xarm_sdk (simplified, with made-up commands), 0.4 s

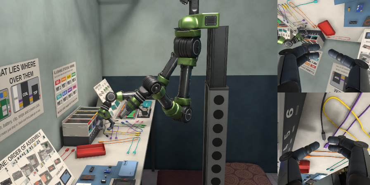R 619 32 41, -15 15 -98, -81 -58 3, 19, tips 0 -18 130, 12 18 131, -12 17 131. L 422 452 292, 57 -46 -68, 40 88 -26, 20, tips 0 19 129, 12 -17 130, -12 -17 130. Base. Camera 180 1829 735, 11 -97 -23, -99 -11 -3
right.set_servo_cartesian([618.6, 31.5, 41.1, 178.0, 11.7, -54.9])
right.set_gripper_position(127)
right.move_thumb(0.0, -18.5, 129.6)
right.move_index(11.5, 17.6, 130.7)
right.move_middle(-11.5, 17.4, 130.5)
left.set_servo_cartesian([422.5, 451.6, 291.7, -158.9, 43.0, 170.2])
left.set_gripper_position(132)
left.move_thumb(0.0, 19.3, 129.5)
left.move_index(11.5, -17.4, 130.2)
left.move_middle(-11.5, -17.4, 130.2)
base.move(0.0, 0.0, 0.0)

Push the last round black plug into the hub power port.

right.set_servo_cartesian([617.4, 32.2, 6.2, 178.1, 11.7, -54.2])
right.set_gripper_position(125)
right.move_thumb(0.0, -18.7, 129.7)
right.move_index(11.5, 17.2, 130.9)
right.move_middle(-11.5, 17.9, 131.3)
left.set_servo_cartesian([422.3, 451.4, 291.8, -158.8, 43.0, 170.2])
left.set_gripper_position(135)
left.move_thumb(0.0, 18.6, 129.3)
left.move_index(11.5, -16.9, 130.4)
left.move_middle(-11.5, -17.0, 130.4)
base.move(0.0, 0.1, 0.0)
